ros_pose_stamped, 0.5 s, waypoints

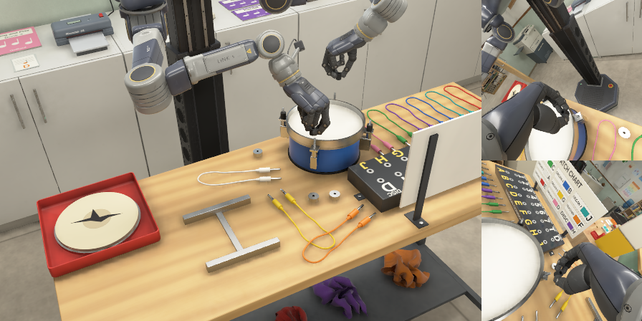R 522 33 168, 0 0 -100, 89 45 0, 7, tips 15 35 124, 24 57 125, 6 58 125, -10 42 56, -22 42 51. L 370 239 195, 0 -1 -100, 72 70 0, 7, tips 15 -36 124, 24 -57 125, 7 -59 124, -10 -42 56, -22 -42 51. Base. Camera 1361 -614 866, -71 37 -60, 50 86 -6
right_pose: {position: {x: 0.5220, y: 0.0326, z: 0.1679}, orientation: {x: 0.526, y: 0.850, z: -0.001, w: 0.002}}
right_gripper: {position: 0.0071}
right_thumb: {thumb_x: 0.0151, thumb_y: 0.0354, thumb_z: 0.1237}
right_index: {index_x: 0.0236, index_y: 0.0567, index_z: 0.1251}
right_middle: {middle_x: 0.0062, middle_y: 0.0583, middle_z: 0.1247}
right_ring: {ring_x: -0.0103, ring_y: 0.0423, ring_z: 0.0560}
right_little: {little_x: -0.0219, little_y: 0.0416, little_z: 0.0510}
left_pose: {position: {x: 0.3700, y: 0.2394, z: 0.1948}, orientation: {x: 0.388, y: 0.922, z: -0.002, w: 0.001}}
left_gripper: {position: 0.0071}
left_thumb: {thumb_x: 0.0149, thumb_y: -0.0361, thumb_z: 0.1235}
left_index: {index_x: 0.0237, index_y: -0.0572, index_z: 0.1253}
left_middle: {middle_x: 0.0065, middle_y: -0.0594, middle_z: 0.1242}
left_ring: {ring_x: -0.0102, ring_y: -0.0422, ring_z: 0.0560}
left_little: {little_x: -0.0220, little_y: -0.0416, little_z: 0.0508}
base: {forward: 0.0000, left: 0.0000, turn_left: 0.000}

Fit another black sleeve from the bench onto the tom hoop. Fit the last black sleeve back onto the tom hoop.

right_pose: {position: {x: 0.5209, y: 0.0414, z: 0.1588}, orientation: {x: 0.542, y: 0.840, z: 0.000, w: 0.002}}
right_gripper: {position: 0.0000}
right_thumb: {thumb_x: 0.0159, thumb_y: 0.0440, thumb_z: 0.1205}
right_index: {index_x: 0.0225, index_y: 0.0512, index_z: 0.1233}
right_middle: {middle_x: 0.0062, middle_y: 0.0539, middle_z: 0.1228}
right_ring: {ring_x: -0.0102, ring_y: 0.0437, ring_z: 0.0553}
right_little: {little_x: -0.0213, little_y: 0.0408, little_z: 0.0517}
left_pose: {position: {x: 0.3678, y: 0.2328, z: 0.1591}, orientation: {x: 0.542, y: 0.840, z: -0.005, w: 0.000}}
left_gripper: {position: 0.0000}
left_thumb: {thumb_x: 0.0159, thumb_y: -0.0446, thumb_z: 0.1207}
left_index: {index_x: 0.0226, index_y: -0.0526, index_z: 0.1229}
left_middle: {middle_x: 0.0063, middle_y: -0.0548, middle_z: 0.1224}
left_ring: {ring_x: -0.0097, ring_y: -0.0411, ring_z: 0.0569}
left_little: {little_x: -0.0214, little_y: -0.0416, little_z: 0.0514}
base: {forward: -0.0002, left: -0.0002, turn_left: 0.000}
